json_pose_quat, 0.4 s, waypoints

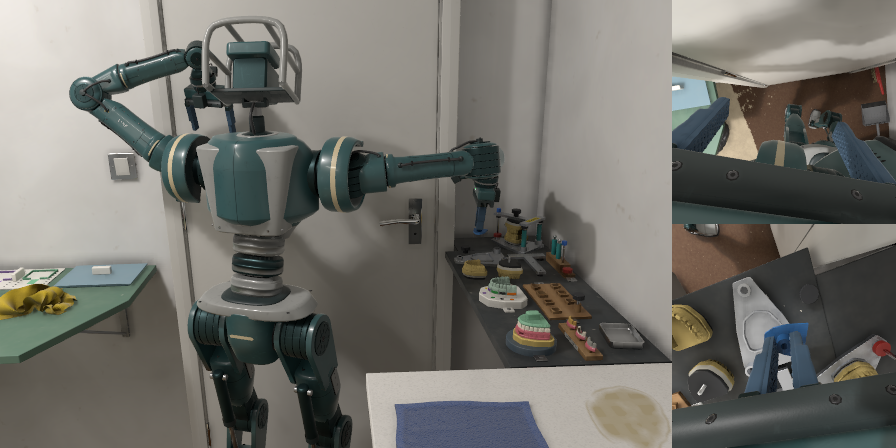R 461 -493 109, 5 10 -99, 97 23 8, 14. L 193 221 423, 31 6 -95, -3 -100 -7, 110. Base. Camera -1253 -658 632, 90 33 -29, 33 -94 -3
{"right": {"position": [0.461, -0.493, 0.109], "rotation": [0.010, -0.617, -0.785, -0.056], "gripper": 0.014}, "left": {"position": [0.193, 0.221, 0.423], "rotation": [0.033, -0.987, 0.021, -0.156], "gripper": 0.110}, "base": [0.000, 0.000, 0.000]}

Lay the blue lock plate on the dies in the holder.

{"right": {"position": [0.355, -0.527, 0.111], "rotation": [0.013, -0.776, -0.629, -0.049], "gripper": 0.000}}
